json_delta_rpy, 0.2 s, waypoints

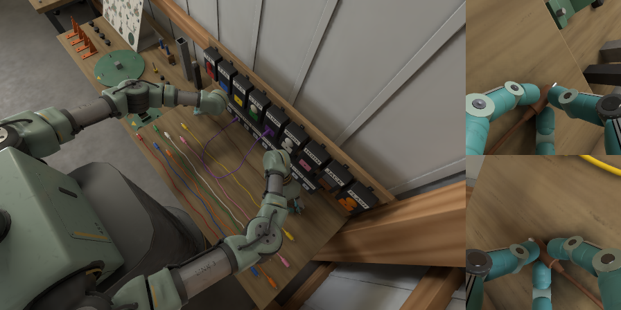R 604 -322 19, 0 -64 -77, 0 77 -64, 11, tips 0 -13 146, 13 5 146, -13 5 146. L 608 295 20, 3 64 -77, 3 77 64, 12, tips 0 13 145, 13 -5 146, -13 -5 146. Base. Camera 298 -285 894, 28 30 -91, 76 -65 2

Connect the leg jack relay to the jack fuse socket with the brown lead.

{"right": {"position": {"x": -0.2, "y": 3.1, "z": 22.8}, "rotation": {"roll": 0.1, "pitch": -0.1, "yaw": 0.0}, "grip": 0.00, "thumb": {"thumb_x": 0.0, "thumb_y": 1.1, "thumb_z": -0.5}, "index": {"index_x": -4.5, "index_y": 0.1, "index_z": -1.5}, "middle": {"middle_x": 4.6, "middle_y": -0.3, "middle_z": -1.2}}, "left": {"position": {"x": 0.4, "y": -3.6, "z": 23.2}, "rotation": {"roll": 0.0, "pitch": -0.1, "yaw": 0.0}, "grip": 0.00, "thumb": {"thumb_x": 0.0, "thumb_y": -0.6, "thumb_z": -0.3}, "index": {"index_x": -4.3, "index_y": 0.2, "index_z": -1.5}, "middle": {"middle_x": 4.5, "middle_y": 0.3, "middle_z": -1.6}}, "base": {"forward": 0.1, "left": 0.0, "turn_left": 0.0}}
